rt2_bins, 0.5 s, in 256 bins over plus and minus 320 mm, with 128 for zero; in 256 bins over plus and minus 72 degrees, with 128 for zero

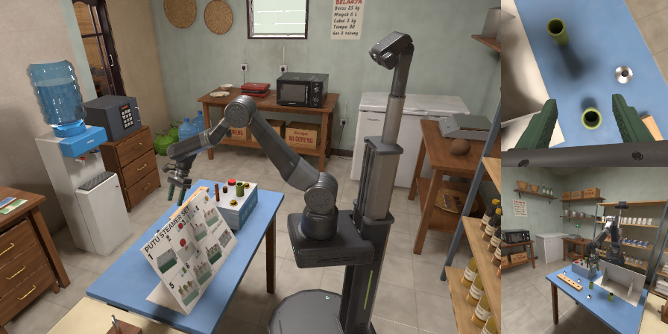R 671 -199 207, 30 32 -90, 73 -69 0, 59. Base. Camera 368 1012 998, -3 -88 -47, -100 6 -4

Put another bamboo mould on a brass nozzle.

0 146 164 104 129 127 162 119 128 128 128
